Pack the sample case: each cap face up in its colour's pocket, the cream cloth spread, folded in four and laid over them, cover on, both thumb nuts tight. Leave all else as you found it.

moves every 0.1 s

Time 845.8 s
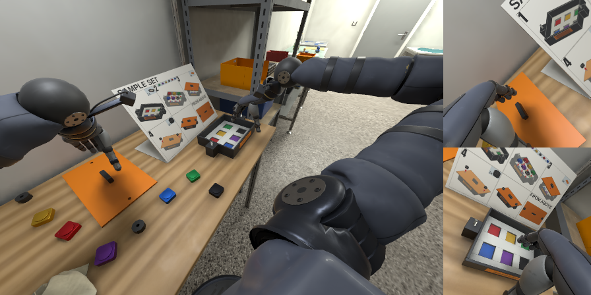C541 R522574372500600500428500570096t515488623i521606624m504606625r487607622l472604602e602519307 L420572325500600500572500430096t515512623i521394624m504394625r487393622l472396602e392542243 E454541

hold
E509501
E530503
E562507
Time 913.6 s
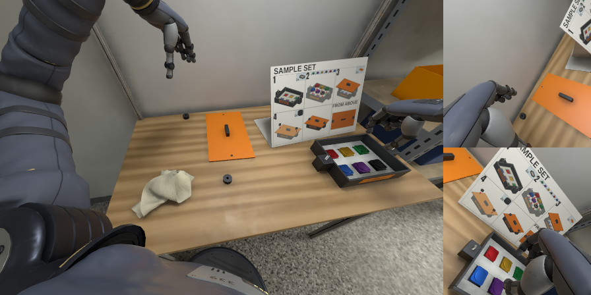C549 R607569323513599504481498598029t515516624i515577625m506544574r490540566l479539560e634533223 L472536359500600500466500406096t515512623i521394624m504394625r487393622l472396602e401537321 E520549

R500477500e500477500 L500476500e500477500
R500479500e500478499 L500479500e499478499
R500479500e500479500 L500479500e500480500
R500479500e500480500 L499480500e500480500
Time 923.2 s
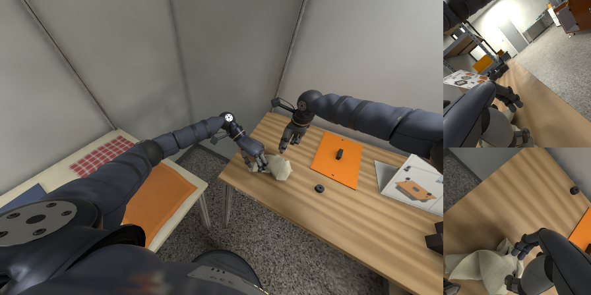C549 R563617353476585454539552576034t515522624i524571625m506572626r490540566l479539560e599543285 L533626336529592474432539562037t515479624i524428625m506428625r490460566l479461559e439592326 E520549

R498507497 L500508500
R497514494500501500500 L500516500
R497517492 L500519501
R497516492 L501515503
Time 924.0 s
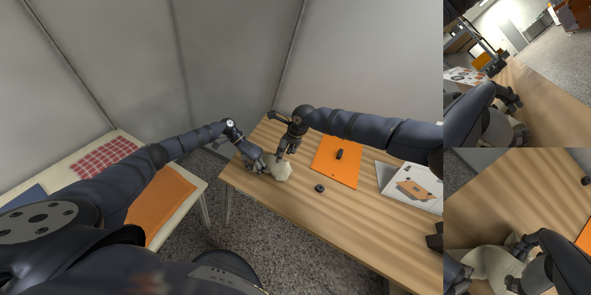C549 R561626348475585454540552576034t515522624i524571625m506572626r490540566l479539560e600545284 L534634338529592473432539562037t515479624i524428625m506428625r490460566l479461559e442594324 E520549

hold
Rt500503501i500497501m500495500
R500500500t500504501m500494500 L500500500
Rt500504500i500496500m500494499
Rt500506500i500493500m500494500
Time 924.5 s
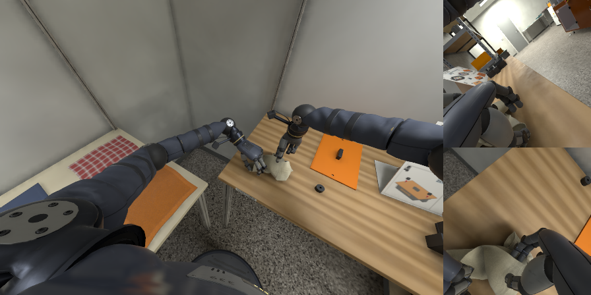C549 R561626349475585454540552576026t515525625i524568626m506566625r490540566l479539560e600545284 L534634338529592474432539562037t515479624i524428625m506428625r490460566l479461559e442594325 E520549

Rt500505500m500495500
Rt500505500i500494500m500495500
Rt500505500i500493500m500494500
Rt499505500i500494500m500495500
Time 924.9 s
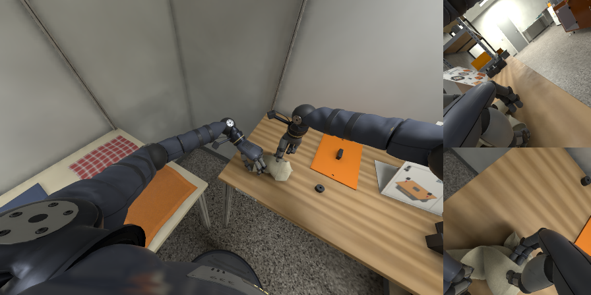C549 R561626349475585454540552576013t516531625i524560626m506560625r490540566l479539560e600545284 L534634338529592474432539562037t515479624i524428625m506428625r490460566l479461559e442594325 E520549

Rt499505500i500494500m500495500
Rt500505500i500493500m500494500
Rt500505500i500493500m500494500
Rt500505500i500492499m500494500
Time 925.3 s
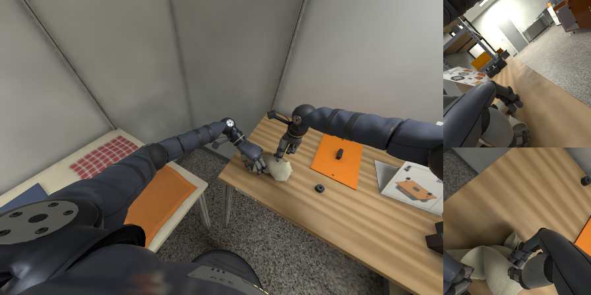C549 R561626349475585454540552576000t515537625i524552626m506553626r490540566l479539560e600545284 L535634338529592474432539562037t515479624i524428625m506428625r490460566l479461559e442594325 E520549

Rt500506499i500494498m500494499
Rt500508499
Rt501507498i499497499m499496498
Rt501512497i498496499m499494497r500500499l500500499
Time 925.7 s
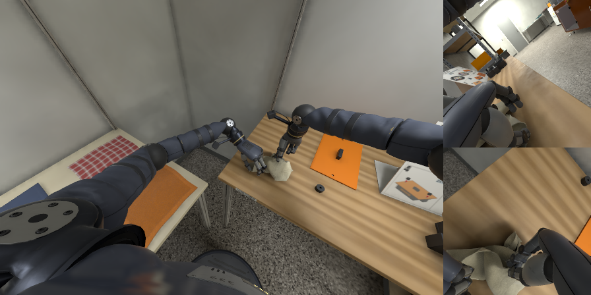C549 R561626349475585454540552576000t514537626i525548625m507551627r490540566l479539559e600545284 L535634338529592474432539562037t515479624i524428625m506428625r490460566l479461559e442594325 E520549

Rt502516495i497494498m499492496r500500497l501500497
Rt502517494i497493497
Rr500500497l501501497
Rr500500497l501501497
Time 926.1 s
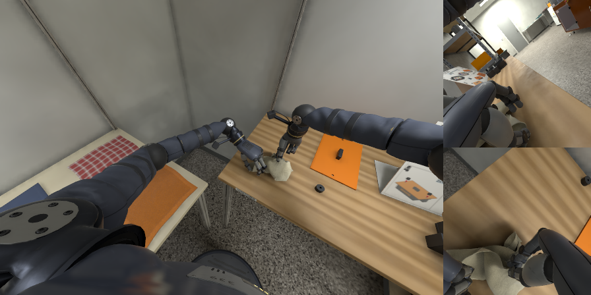C549 R561626349475585454540552576000t514537626i523548625m507550626r490540562l479540556e600545284 L535634338529592474432539562037t515479624i524428625m506428625r490460566l479461559e442594325 E520549

hold
Rr500500497l500500498
Rr500500497l500500498
R500499500l500500498
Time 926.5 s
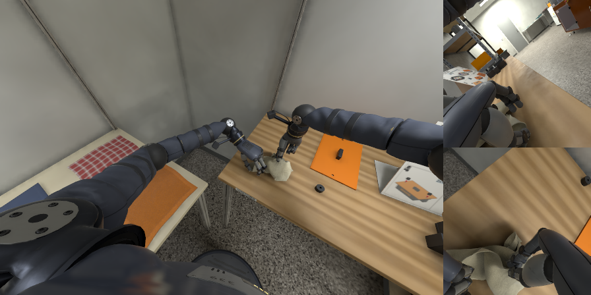C549 R561626349475585454540552576000t514537625i523547625m507550626r490540559l479540553e600545284 L534634338529592474432539562037t515479624i524428625m506428625r490460566l479461559e442594325 E520549

R501493501r500501498l500501498
R502486503
R504481505
R504479506r499501499l500501499
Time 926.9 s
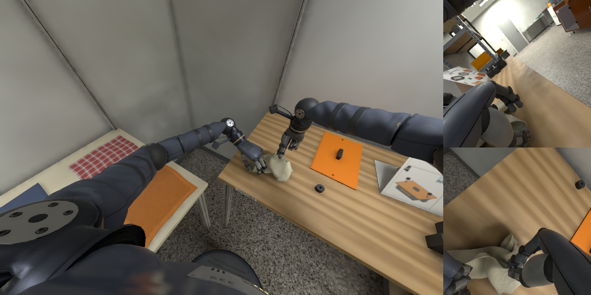C549 R562621350475585454540552576000t514537625i523547625m507550626r490541557l479541552e601543284 L534634338529592474432539562037t515479624i524428625m506428625r490460566l479461559e442594325 E520549

R503481506
R502485504r500501499
R501492501r500502499
hold
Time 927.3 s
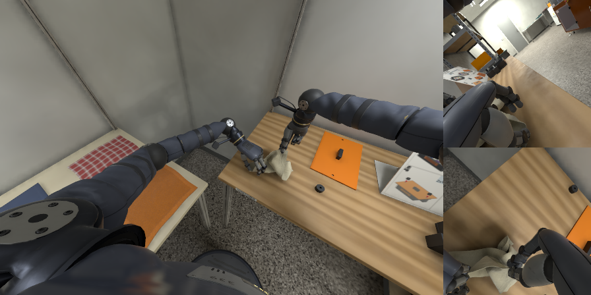C549 R563615352475585454540552576000t514537625i523547625m507550626r490543556l478542551e600541284 L535634338529592474432539562037t515479624i524428625m506428625r490460566l479461559e442594325 E520549

R500500500
hold
hold
R505493504503498498500 L500501500
R512486508507497496500
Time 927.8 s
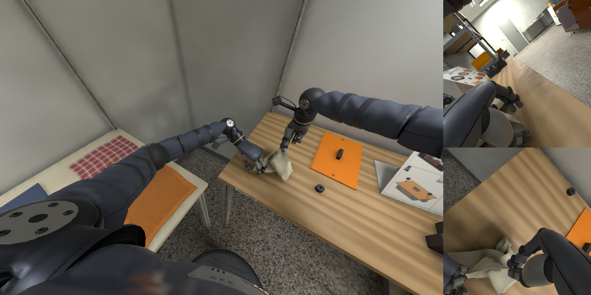C549 R565613353478587456539549578000t514537625i523547625m507550626r490543556l478542551e600541284 L535635338529592474432539562037t515479624i524428625m506428625r490460566l479461559e442594324 E520549

R519481513511495495500
R523483516513493494500e509487491
R526491521513490494500e508494492
R526502522512487496500e507504496 L500500500500499500500
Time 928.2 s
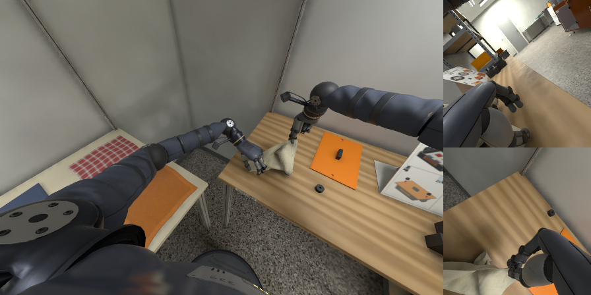C549 R575608361490595471532531590000t514537625i523547625m507550626r490543556l478542551e604537281 L535635338529592474432539562036t515479624i524428625m506428625r490460566l479461559e443594325 E520549

R524515522510486497500 L500501502499490499500
R521522519510485497500 L501500503498480498500e472507492
R514522514509482498500 L500500503498475497500
R509519509508479500500 L500499502498474496500
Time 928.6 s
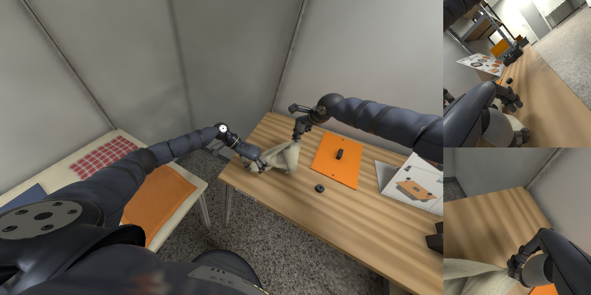C549 R582616368498598481513519597000t513537625i523547625m507550626r490543556l478542551e606543279 L535635339537591480420542544036t515478624i524428625m506428625r490460566l479461559e433597321 E520549

R505519505506478500500 L500499502499474496500
R504519503506479500500 L500500503499474496500
R503515502504484500500 L499500503499474496500
R502509502503489500500 L499500503500474496500e475495492
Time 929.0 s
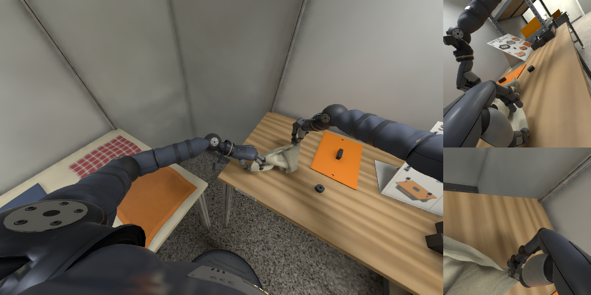C549 R585624371502599489482511598000t513537625i523547625m507550626r490543556l478542551e609552278 L535634341547588497412547506036t515478624i524428625m506428625r490460566l479461559e421599316 E520549

R499504501 L499500502500477496500
L499499501500481496500
L500499500500484496500
L500499500501490498500
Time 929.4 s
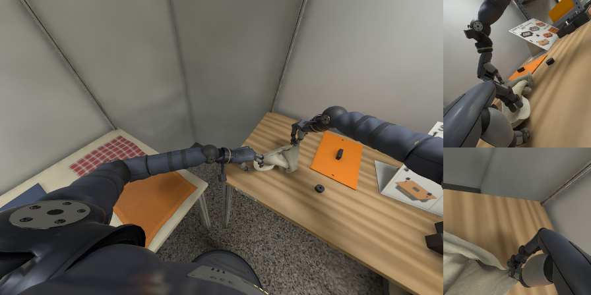C549 R585625371502600490479510597000t513537625i523547625m507550626r490543556l478542551e609554278 L535634342551585510416552483036t515479624i524428625m506428625r490460566l479461559e415600312 E520549

hold
hold
hold
L501501502499502503500
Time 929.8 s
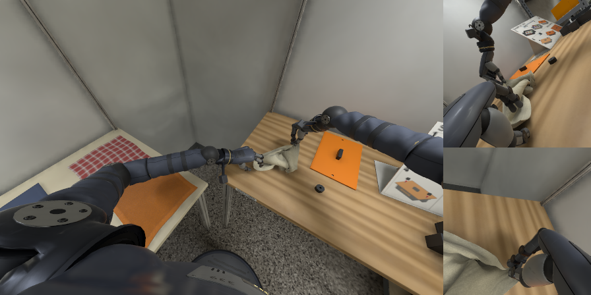C549 R585624371502600490480510597000t513537625i523547625m507550626r490543556l478542551e609554278 L535634342551585512417552482036t515479624i524428625m506428625r490460566l479461559e415602310 E520549

L501500502499504506500
L502500503499507511500
L503501504498509515500
L504500505498509515500
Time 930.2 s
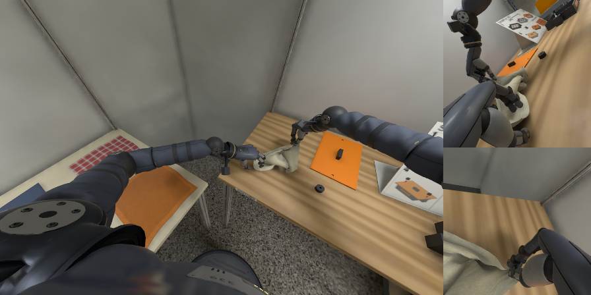C549 R585624371502600490480510597000t513537625i523547625m507550626r490543556l478542551e609554278 L536635344536593505407536491036t515479624i524428625m506428625r490460566l479461559e419596317 E520549

L503501504498508514500
L502501503499506511500
L501499501499504508500
L500499500
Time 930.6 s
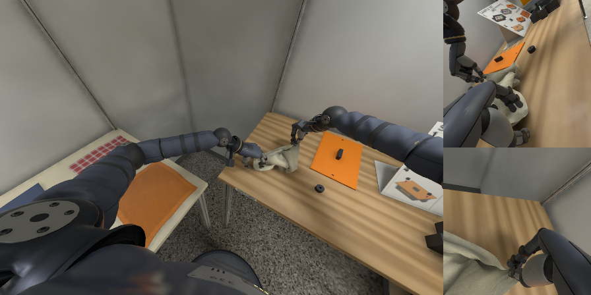C549 R585624371502600490480510597000t513537625i523547625m507550626r490543556l478542551e609554278 L536635345522598500402522498036t515479624i524428625m506428625r490460566l479461559e426591323 E520549

L500499500500501501500
hold
L500500500
Lt500496500i500504500m500504500
Li500505500m500505500
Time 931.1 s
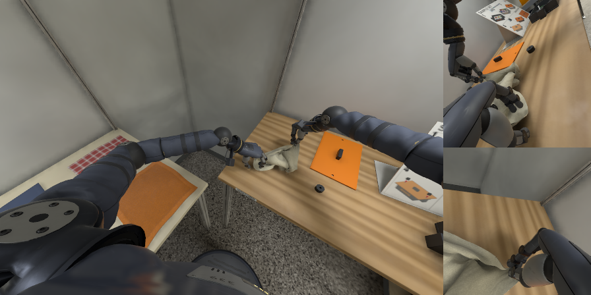C549 R585624371502600490480510597000t513537625i523547625m507550626r490543556l478542551e609554278 L536635345522598500402522498033t515477624i524429625m506430625r490460566l479461559e426591323 E520549

Lt500496500i500505500m500505500
Lt500497500i500505500m500505500
Lt500497500i500505500m500505500
Lt500497500i500505500m500505500
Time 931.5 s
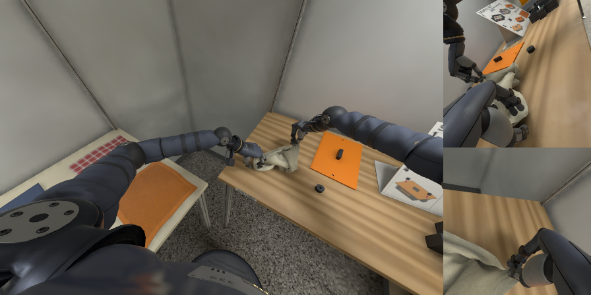C549 R585624371502600490480510597000t513537625i523547625m507550626r490543556l478542551e609554278 L536635345522598500402522498022t515473624i524436625m506436625r490460566l479461559e426591323 E520549

Lt500497500i500505500m500505500
Lt499496500i500505500m500505500
Li500505500m500505500
Lt500496500i500505500m500505500
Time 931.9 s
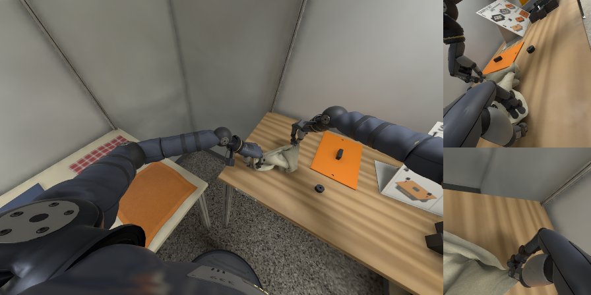C549 R585624371502600490480510597000t513537625i523547625m507550626r490543556l478542551e609554278 L536635345522598500402522498012t515469624i524442626m506442626r490460566l479461559e426591323 E520549

Lt500496500i500505500m500505500
Lt500496500i500506500m500505500
Lt500496500i500506500m500505500
Lt500496500
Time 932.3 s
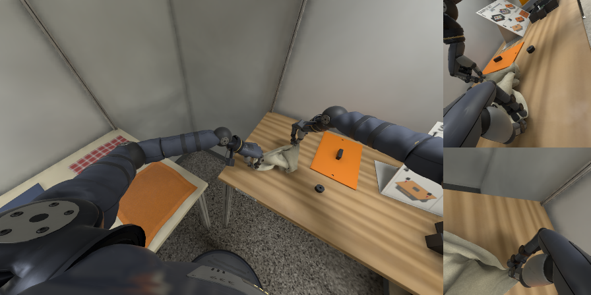C549 R585624371502600490480510597000t513537625i523547625m507550626r490543556l478542551e609554278 L536635345522598500402522498001t515464624i524448626m506448626r490460566l479461559e426591323 E520549

Lt500496500i500506498m500506499
Lt500496500
Lt500495500
Lt500493500
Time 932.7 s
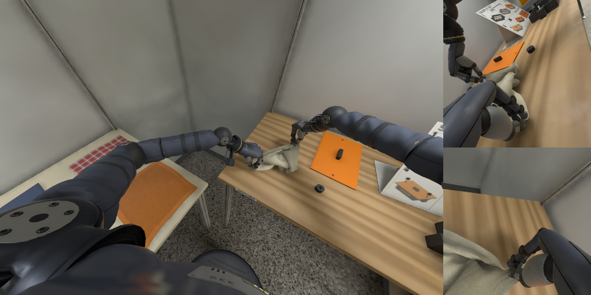C549 R585624371502600490480510597000t513537625i523547625m507550626r490543556l478542551e609554278 L536635345522598500402522498000t515463625i525452625m506451626r490460566l479461559e426591323 E520549

Lt500492499m500503499
Lt500493498i498501500m500504498
Lt501489496i498503499m499507497r500500498l500500499
Lt501485494i497506498m499509496r500500497l501500497
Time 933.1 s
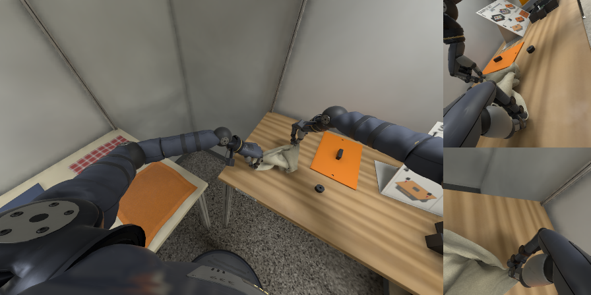C549 R585624371502600490480510597000t513537625i523547625m507550626r490543556l478542551e609554278 L536635345522598500402522498000t515462625i524452625m507451626r490460565l479460559e426591323 E520549

hold
Lr500500497
Lr500500497l500500498
Ll500500498
Lt501484495r500500497l500500498
R500499500500499500500 L500499500l500499498
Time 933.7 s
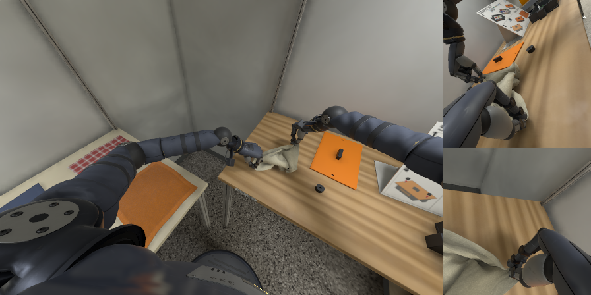C549 R585624371502600490480510597000t513537625i523547625m507550626r490543556l478542551e609554278 L536635345522598500402522498000t515462625i523453625m508452626r491460560l479460555e426591323 E520549

R500493500 L500493500500501502500r500500497l500499498
R500487500501498500500 L501486500500501504500l500499498
R500484499501497500500 L502480500500501506500r499499498l500499498
R500485499e503491497 L501478500500502507500
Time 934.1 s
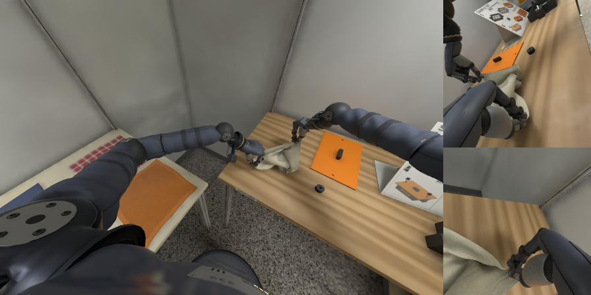C549 R585620371503600491477509597000t513537625i523547625m507550626r490543556l478542551e610552277 L536630345517599500401517499000t515462625i523453625m508452626r490460558l479459552e428588326 E520549

R500486500501498501500e503492498 L501481500500502506500l500499499
R500488500e502495498 L501486500500501504500r500499499
R500492500500499500500e501496498 L500492500500501502500
R500497500500499500500 Lr500498499
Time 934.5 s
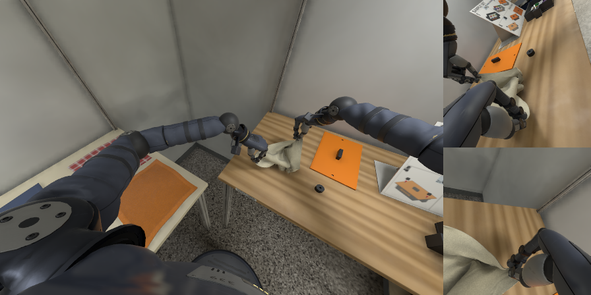C549 R585615371502600492475508596000t513537625i523547625m507550626r490543556l478542551e611549276 L536624345510599500401510502000t515462625i523453625m508452626r490458556l478458551e430584328 E520549

hold
hold
hold
R500492500501499500500 L501490497500501501500
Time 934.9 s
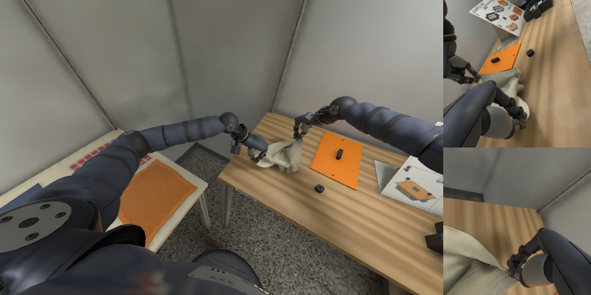C549 R585615371502600492474508596000t513537625i523547625m507550626r490543556l478542551e611550276 L536624345510600500401510502000t515462625i523453625m508452626r490457556l478458551e430584328 E520549

R501482500501498500500 L502478493500503501500
R503471499501496500500 L505465488500506501500
R504465497501495500500 L507457484500508501500
R506461496501494501500 L511452480500509502500
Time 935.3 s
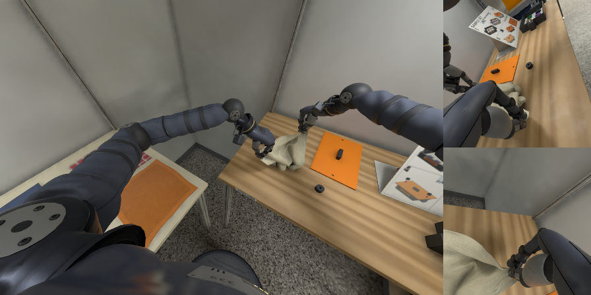C549 R586604371502600494469506595000t513537625i523547625m507550626r490543556l478542551e613546274 L538611340509600499401509510000t515462625i523453625m508451626r490457556l478458551e433578331 E520549

R507461494501493501500e506484491 L513452477500509502500
R510462492502493501500 L516454475500509502500
R511464489502493501500 L518456472500509502500
R512467487501493501500 L522460468500508502500
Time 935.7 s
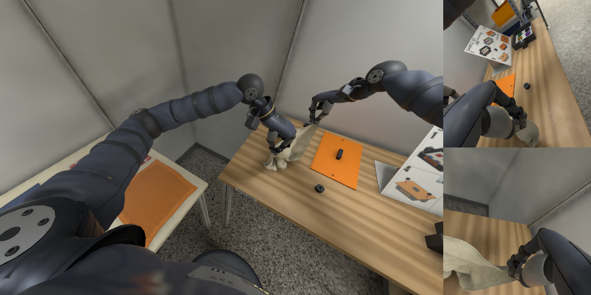C549 R590586367501600497458503591000t513537625i523547625m507550626r490543556l478542551e616540270 L545589328505600499403506524000t515462625i523453625m508451627r490457556l478458551e444569335 E520549

R514470484501492501500 L525465465500507502500
R516474481501492501500 L528470463501507502500e539476502
R518477479501493500500 L531474463501506502500e541477499
R520480476501493500500 L533478461500505501500e541479496
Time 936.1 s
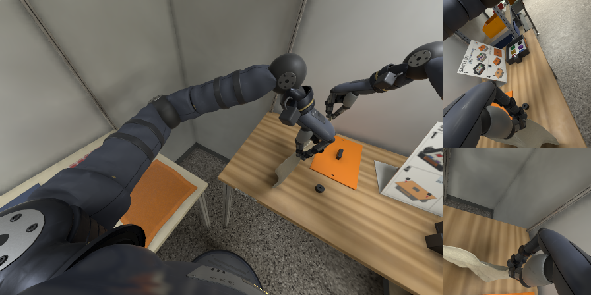C549 R596577360501600499450502586000t513537625i523547625m507550626r490543556l478542551e621538263 L556577314502600499405502533000t515462625i523453625m508451627r490457556l478458551e460559336 E520549

R521483475501493501500e513496478 L533481460500504501500e542482492
R521487474500494501500 L532485462500504501500
R520489475500495501500 L531489465501503501500
R515494480500496500500 L524493473501502501500
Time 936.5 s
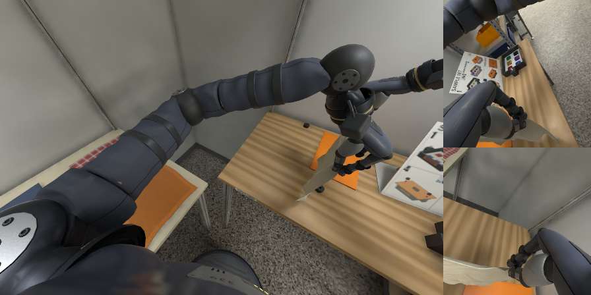C549 R606570348500600500441500581000t513537625i523547625m507550626r490543556l478542551e626537254 L571570297500600500408500538000t515462625i523453625m508451627r490457556l478458551e478552332 E520549

R510497487500497500500 L516496481e518487492
R504498494 L507498491e506490497
R500499499e500498500
Re500499499 L499500501
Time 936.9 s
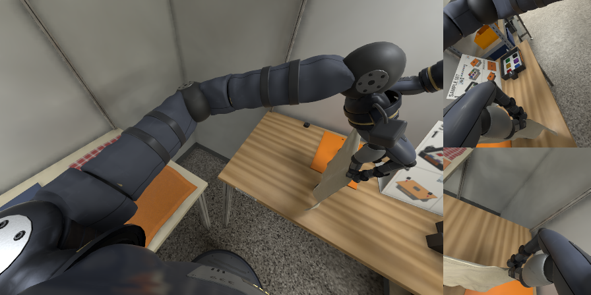C549 R608569345500600500440500580000t513537625i523547625m507550626r490543556l478542551e628537251 L574569293500600500408500539000t515462625i523453625m508451627r490457556l478458551e483548330 E520549

hold
hold
hold
hold
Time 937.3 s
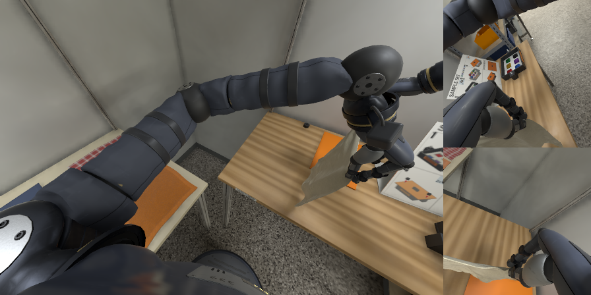C549 R608570346500600500440500580000t513537625i523547625m507550626r490543556l478542551e628537251 L574570293500600500408500539000t515462625i523453625m508451627r490457556l478458551e482548330 E520549

hold
hold
hold
hold
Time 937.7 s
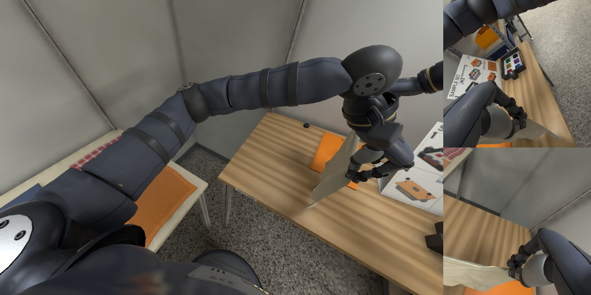C549 R608570346500600500440500580000t513537625i523547625m507550626r490543556l478542551e628537251 L574570293500600500408500539000t515462625i523453625m508451627r490457556l478458551e482548330 E520549

hold
hold
hold
hold
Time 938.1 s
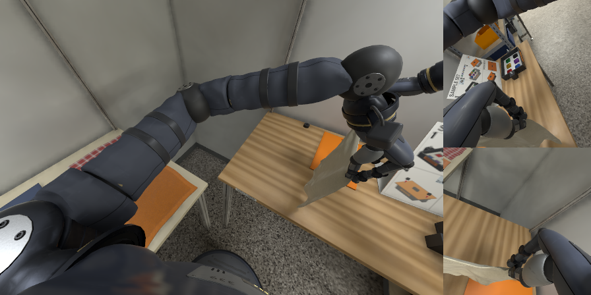C549 R608570346500600500440500580000t513537625i523547625m507550626r490543556l478542551e628537251 L574570293500600500408500539000t515462625i523453625m508451627r490457556l478458551e482548330 E520549

hold
hold
hold
hold
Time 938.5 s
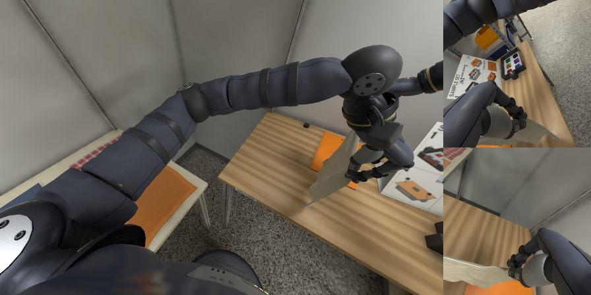C549 R608570346500600500440500580000t513537625i523547625m507550626r490543556l478542551e628537251 L574570293500600500408500539000t515462625i523453625m508451627r490457556l478458551e482548330 E520549

hold
hold
hold
hold
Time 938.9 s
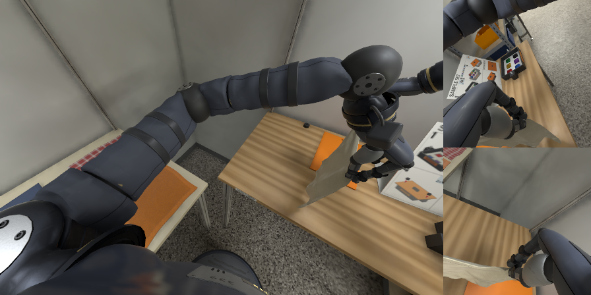C549 R608570346500600500440500580000t513537625i523547625m507550626r490543556l478542551e628537251 L574570293500600500408500539000t515462625i523453625m508451627r490457556l478458551e482548330 E520549

hold
hold
hold
hold
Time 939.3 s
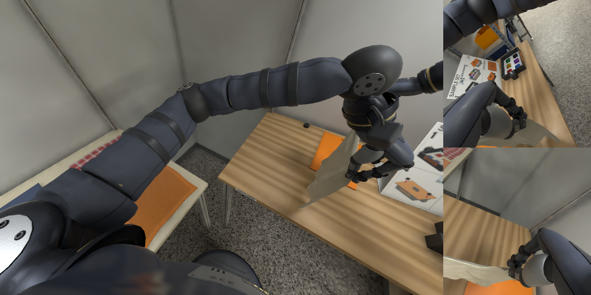C549 R608570346500600500440500580000t513537625i523547625m507550626r490543556l478542551e628537251 L574570293500600500408500539000t515462625i523453625m508451627r490457556l478458551e482548330 E520549

hold
hold
hold
hold
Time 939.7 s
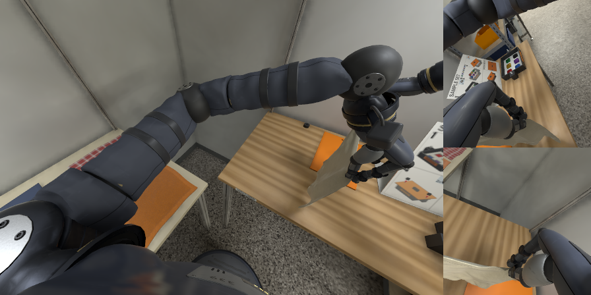C549 R608570346500600500440500580000t513537625i523547625m507550626r490543556l478542551e628537251 L574570293500600500408500539000t515462625i523453625m508451627r490457556l478458551e482548330 E520549

hold
hold
hold
hold
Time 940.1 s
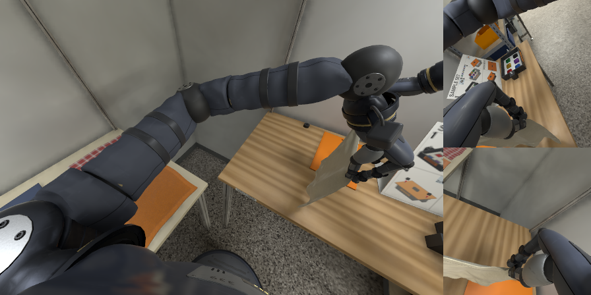C549 R608570346500600500440500580000t513537625i523547625m507550626r490543556l478542551e628537251 L574570293500600500408500539000t515462625i523453625m508451627r490457556l478458551e482548330 E520549

hold
hold
hold
hold
hold
